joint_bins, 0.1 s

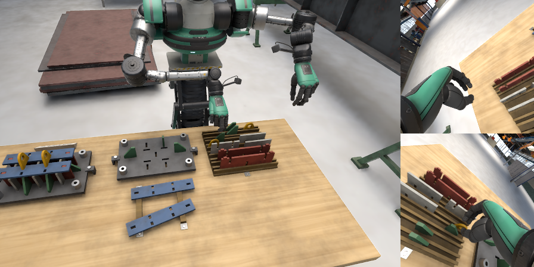R joints 62 21 -84 106 23 -87 82, 446 38 110, 5 -1 -100, 100 1 5, 16, tips 15 32 125, 23 62 125, 6 63 125, -10 40 66, -21 39 59. L joints 89 68 -80 106 68 -70 41, 531 291 286, 0 1 -100, -100 -1 0, 15, tips 15 -32 124, 23 -62 125, 6 -62 125, -10 -40 66, -22 -39 60. Torso joints 375. Base. Camera 1193 -227 794, -71 17 -68, 19 98 4

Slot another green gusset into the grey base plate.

126 126 127 125 126 130 129 42 128 128 128 128 128 128 128 128 128 128 128 128 128 128 128 128 128 128 128 128 128 128 42 128 128 128 128 128 128 128 128 128 128 128 128 128 128 128 128 128 128 128
